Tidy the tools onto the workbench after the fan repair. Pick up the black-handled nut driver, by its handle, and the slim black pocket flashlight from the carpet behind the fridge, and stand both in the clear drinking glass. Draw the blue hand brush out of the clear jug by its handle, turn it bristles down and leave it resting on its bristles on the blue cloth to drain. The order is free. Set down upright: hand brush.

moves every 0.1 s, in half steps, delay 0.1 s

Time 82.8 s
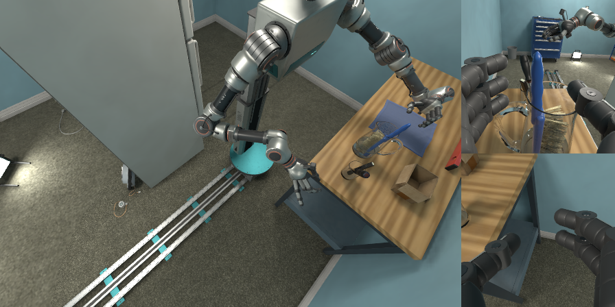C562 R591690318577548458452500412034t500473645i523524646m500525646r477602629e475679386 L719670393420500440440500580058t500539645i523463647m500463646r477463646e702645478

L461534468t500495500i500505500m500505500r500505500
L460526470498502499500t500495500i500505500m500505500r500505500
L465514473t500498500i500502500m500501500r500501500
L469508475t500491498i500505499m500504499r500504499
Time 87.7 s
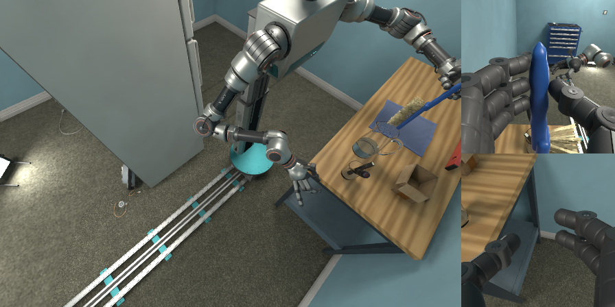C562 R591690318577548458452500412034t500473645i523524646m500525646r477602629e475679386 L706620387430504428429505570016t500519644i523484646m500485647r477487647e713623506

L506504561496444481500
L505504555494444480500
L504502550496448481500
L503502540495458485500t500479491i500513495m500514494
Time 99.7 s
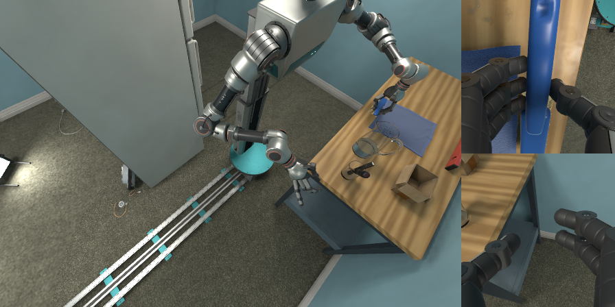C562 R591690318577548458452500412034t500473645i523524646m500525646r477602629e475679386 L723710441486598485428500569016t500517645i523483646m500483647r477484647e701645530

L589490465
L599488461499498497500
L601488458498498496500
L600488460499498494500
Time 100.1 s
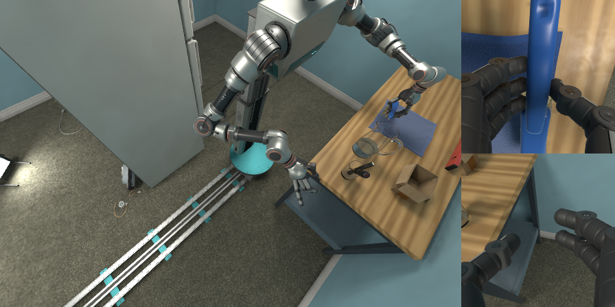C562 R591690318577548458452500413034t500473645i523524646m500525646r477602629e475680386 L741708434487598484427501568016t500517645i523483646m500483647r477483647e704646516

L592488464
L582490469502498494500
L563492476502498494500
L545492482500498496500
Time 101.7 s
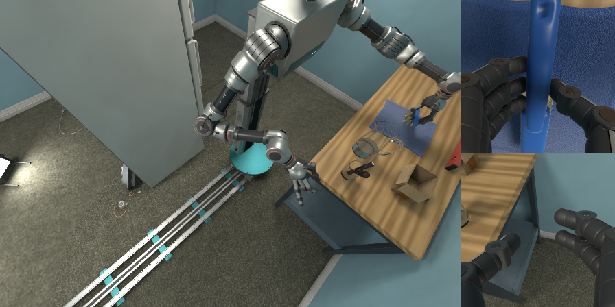C562 R591690318577548458452500412034t500473645i523524646m500525646r477602629e475679386 L769710424492598481425506566016t500517645i523483646m500484647r477483647e706642485

L490526489511500490500
L489526491512500489500t500478490m500514494
L491524492512500489500
L492522490512500489500e497506491
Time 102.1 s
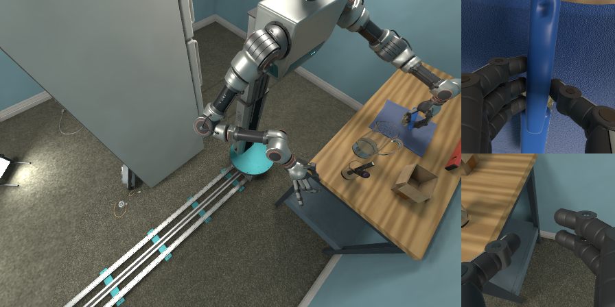C562 R591690318577548458452500412034t500473645i523524646m500525646r477602629e475679386 L768716422498599489426506566016t500517645i523483646m500484647r477484647e704645483

L494518491509500489500e498506492
L494514494507500493500e495506492
L497512498506500494500
L498508499
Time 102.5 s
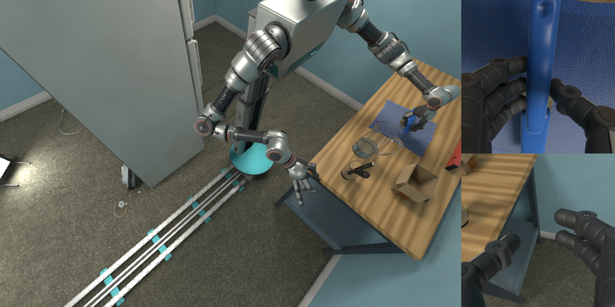C562 R591690318577548458452500412034t500473645i523524646m500525646r477602629e475679386 L766721421505600496426506567016t500517645i523483646m500484647r477484647e703647481

L498504499502500497500
hold
L500502500
Lt500483493i500509497m500511496r500510496
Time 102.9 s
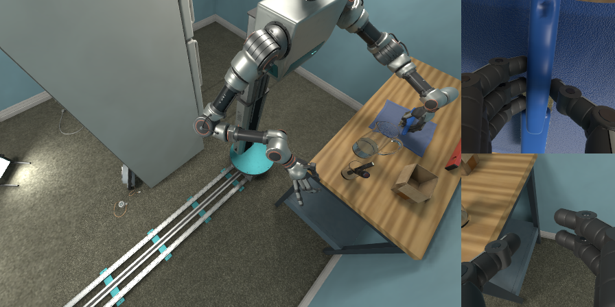C562 R591690318577548458452500412034t500473645i523524646m500525646r477602629e475679386 L766722420507600497426507567016t500517645i523483646m500484647r477484647e702647481

Lt500494498i500503499m500504499r500503499
Lt500501500i500499500m500499500r500499500
Lt500501500i500499500m500499500r500499500
Lt500501500i500498500m500498500r500498500
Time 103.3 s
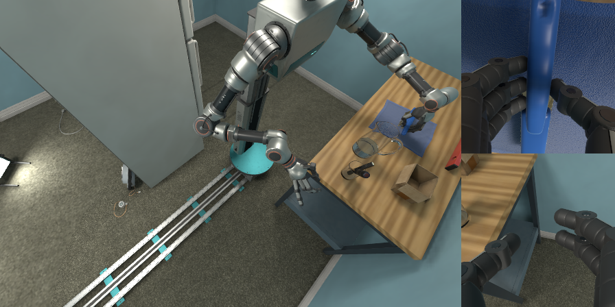C562 R591690318577548458452500412034t500473645i523524646m500525646r477602629e475679386 L766722420507600497426507567018t500519645i523483646m500483647r477483647e702647481

Lt500501500
hold
hold
Lt500502500i500498500m500498500r500498500
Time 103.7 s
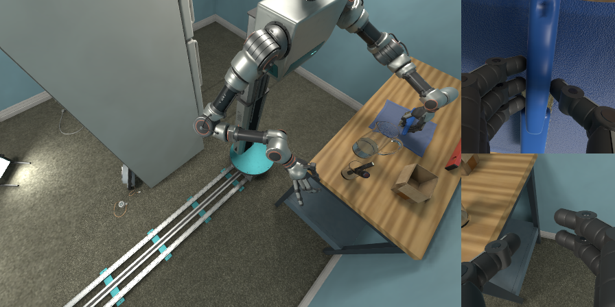C562 R591690318577548458452500412034t500473645i523524646m500525646r477602629e475679386 L766722420507600497426507567021t500520645i523481646m500481647r477481647e702647481

Li500499500
Lt500502500m500498500r500498500
Li500499500
hold
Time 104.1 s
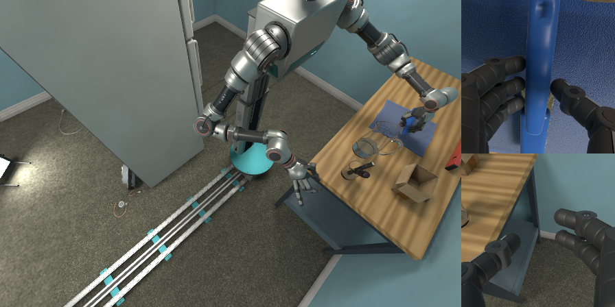C562 R591690318577548458452500412034t500473645i523524646m500525646r477602629e475679386 L766722420507600498426507567025t500522645i523480646m500479647r477479647e702647481

Lt500501500
Lt500502500i500498501m500498500r500498500
Lt500503500
Lr500498500
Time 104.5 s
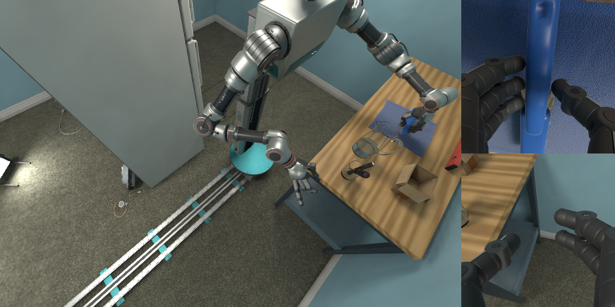C562 R591690318577548458452500412034t500473645i523524646m500525646r477602629e475679386 L766722420507600497426507567027t500523645i523479646m500478647r477478647e702647481

Li500499500
hold
hold
hold
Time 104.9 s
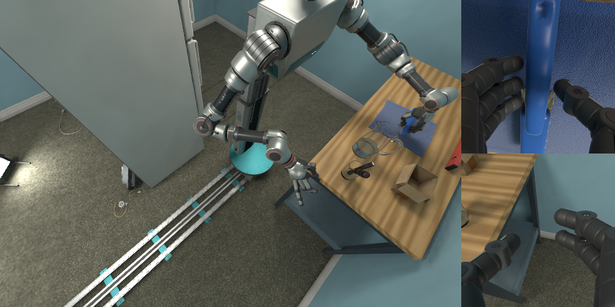C562 R591690318577548458452500412034t500473645i523524646m500525646r477602629e475679386 L766722420507600497426507567030t500525645i523477647m500477647r477477647e702647481

hold
hold
hold
Lt500504500i500495500m500495500r500495500
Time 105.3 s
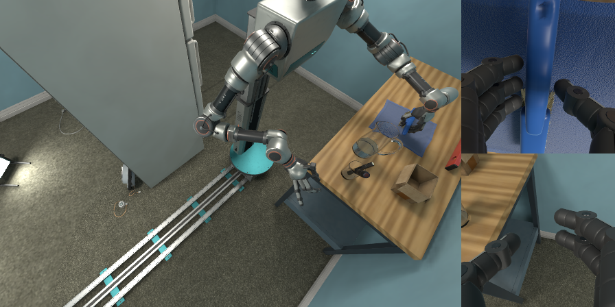C562 R591690318577548458452500412034t500473645i523524646m500525646r477602629e475679386 L766722420507600497426507567031t500525645i523477647m500477647r477477647e702647481

Lt500505500i500494500m500494500r500494500
hold
hold
hold
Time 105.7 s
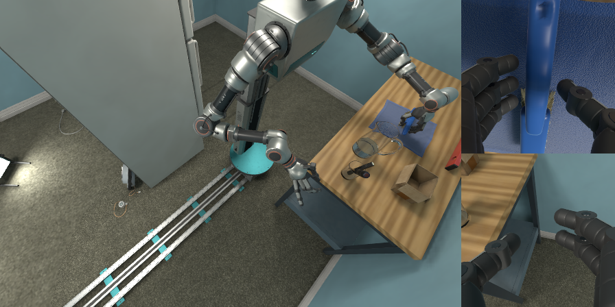C562 R591690318577548458452500412034t500473645i523524646m500525646r477602629e475679386 L766722420507600497426507567039t500529645i523472647m500472647r477472647e702647481

hold
L500488500
L500464500
L499444502
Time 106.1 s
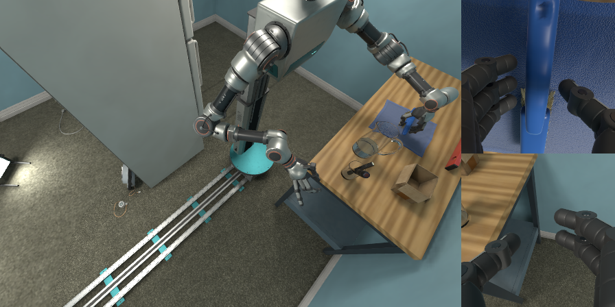C562 R591690318577548458452500412034t500473645i523524646m500525646r477602629e475679386 L766721420507600498426507567041t500530645i523471647m500471647r477471647e702647481

L497434505
L490432512
L481434521501500503500
L467434536
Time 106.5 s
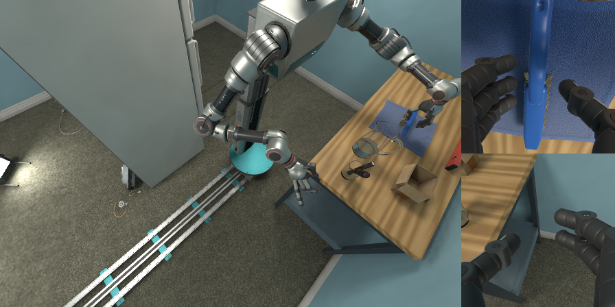C562 R591690318577548458452500412034t500473645i523524646m500525646r477602629e475679386 L765708421507600497426507567041t500530645i523471647m500471647r477471647e705644488

L452432552e512482591
L444434561e509476601
L444440561
L453452551
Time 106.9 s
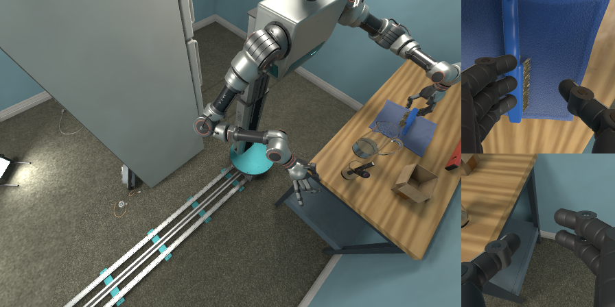C562 R591690318577548458452500412034t500473645i523524646m500525646r477602629e475679386 L756693432507600498426507567041t500530645i523471647m500471647r477471647e708640507

L467466536
L480480520
hold
L499500502
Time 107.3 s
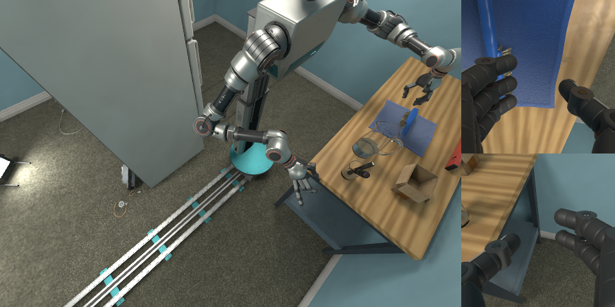C562 R591690318577548458452500412034t500473645i523524646m500525646r477602629e475679386 L748685440507600498426507567041t500530645i523471647m500471647r477471647e708636519

hold
hold
hold
hold
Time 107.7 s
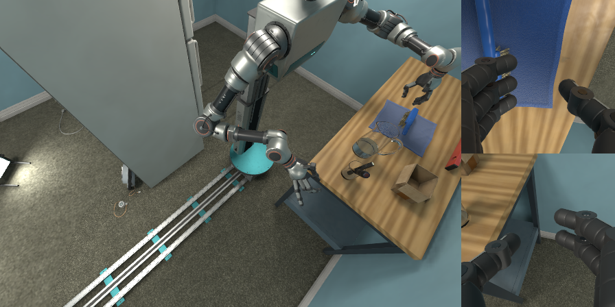C562 R591690318577548458452500412034t500473645i523524646m500525646r477602629e475680386 L748685440506600498426506567041t500530645i523471647m500471647r477471647e708636519

hold
hold
hold
hold
